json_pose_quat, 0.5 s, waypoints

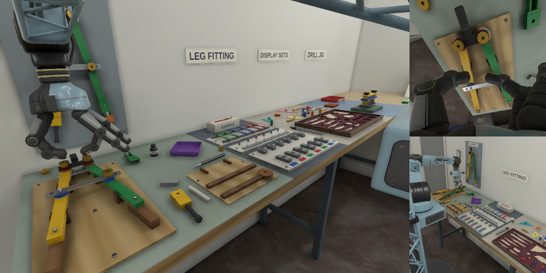R 719 453 94, -4 1 -100, -42 -91 1, 29, tips 0 -27 158, 30 125 157, 0 25 160, -30 122 159. Camera 140 532 297, 71 -63 -33, -67 -74 -4
{"arm": {"position": [0.719, 0.453, 0.094], "rotation": [0.000, 0.976, -0.214, -0.023], "gripper": 0.029, "thumb": [0.000, -0.027, 0.158], "index": [0.030, 0.125, 0.157], "middle": [0.000, 0.025, 0.160], "ring": [-0.030, 0.122, 0.159]}}

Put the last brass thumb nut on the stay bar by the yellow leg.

{"arm": {"position": [0.722, 0.464, 0.096], "rotation": [0.003, 0.975, 0.220, -0.008], "thumb": [0.000, -0.028, 0.158], "index": [0.030, 0.124, 0.157], "ring": [-0.030, 0.126, 0.156]}}
